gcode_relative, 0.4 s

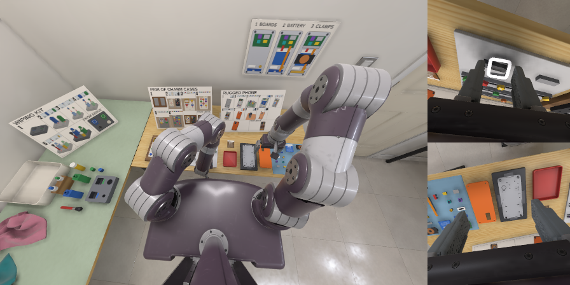R 336 -242 1050, 0 0 -100, 0 100 0, 94. L 342 72 839, 51 -1 -86, -8 99 -6, 41. Base. Camera 7 3 1706, 48 3 -88, 6 -100 0

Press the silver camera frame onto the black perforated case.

T2 G91 G1 X4.2 Y-0.2 Z-6.9
